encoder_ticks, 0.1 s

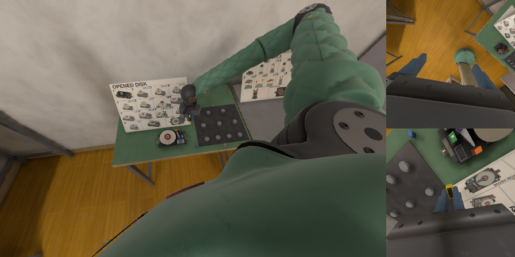R joints 89 58 -125 125 -114 62 -64, 546 -280 89, 0 0 -100, 68 74 0, 13. L joints 160 78 -134 118 113 -106 38, 548 499 642, 0 0 -100, 0 -100 0, 110. Torso joints 871. Base. Head -32 58. Camera 120 -35 771, 45 -28 -85, -52 -85 0
3062,2708,623,3475,753,2749,1323,13,3864,2932,529,3390,3332,841,2483,110,871,0,0,2048,1689,2705

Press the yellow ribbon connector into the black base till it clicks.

3065,2652,616,3495,742,2755,1276,0,3866,2928,531,3386,3336,838,2483,110,866,0,0,2048,1691,2704
